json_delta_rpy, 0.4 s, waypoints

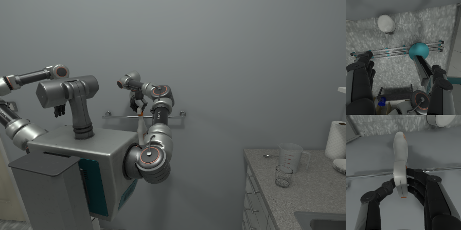R 675 120 344, 32 8 -94, -20 98 2, 18, tips 0 -22 144, 23 13 146, 0 13 146, -23 14 147. L 325 360 401, 0 0 -100, 0 -100 0, 126, tips 0 76 145, 23 -74 147, 0 -74 147, -23 -74 147. Base. Camera -460 -533 722, 89 32 -32, 33 -94 -4

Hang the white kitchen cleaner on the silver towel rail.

{"right": {"position": {"x": 14.1, "y": 4.5, "z": -9.4}, "rotation": {"roll": 0.1, "pitch": 0.5, "yaw": -0.4}, "grip": 0.03, "thumb": {"thumb_x": 0.0, "thumb_y": 24.6, "thumb_z": -11.0}, "index": {"index_x": 0.0, "index_y": -14.6, "index_z": -6.6}, "middle": {"middle_x": 0.0, "middle_y": -14.8, "middle_z": -6.8}, "ring": {"ring_x": 0.0, "ring_y": -12.1, "ring_z": -5.0}}, "left": {"position": {"x": -1.0, "y": 0.1, "z": 0.2}}}
